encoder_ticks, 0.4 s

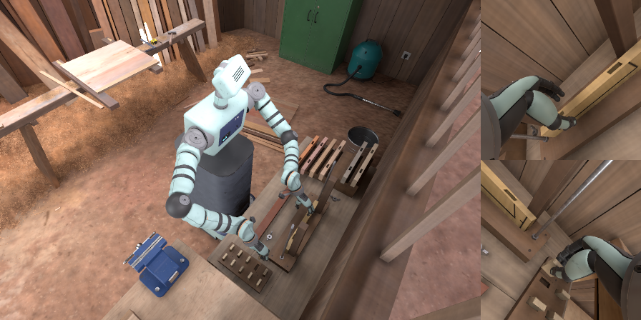R joints 82 79 -104 105 49 -39 90, 535 -340 107, 0 0 -100, 100 0 0, 6, tips 13 31 104, 17 49 105, 3 49 105. L joints 64 11 -51 77 44 -99 97, 581 -44 128, 5 -2 -100, -100 -4 -5, 45, tips 12 -12 104, 18 -70 106, 3 -69 105. Torso joints 215. Base. Camera 710 -736 1286, -38 51 -77, 80 60 0
2984,2945,866,3239,2605,1604,3075,6,13,31,104,17,49,105,3,49,105,2780,2170,1467,2921,2547,922,3148,45,12,-12,104,18,-70,106,3,-69,105,215,0,0,2048

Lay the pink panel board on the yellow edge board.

3029,2825,885,3294,2639,1422,3237,0,13,37,103,17,45,103,3,46,105,2646,2329,1530,3221,2618,781,3171,40,13,-13,104,17,-66,105,3,-66,105,216,0,0,2048
